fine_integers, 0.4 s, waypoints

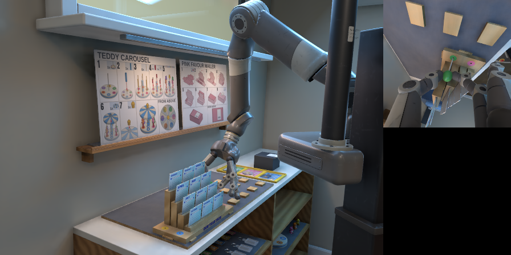R 422 267 98, -19 48 -86, -68 -69 -24, 17, tips 0 -20 175, 30 105 173, 0 20 178, -30 94 176. Base. Camera -671 697 478, 94 -30 -14, -30 -95 3
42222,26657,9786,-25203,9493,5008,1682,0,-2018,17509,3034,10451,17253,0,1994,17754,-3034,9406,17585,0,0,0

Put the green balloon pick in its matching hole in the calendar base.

42067,26833,9448,-25202,9500,5002,217,0,-1107,17168,3034,10820,16990,0,488,17190,-3034,9414,17579,-1,2,1
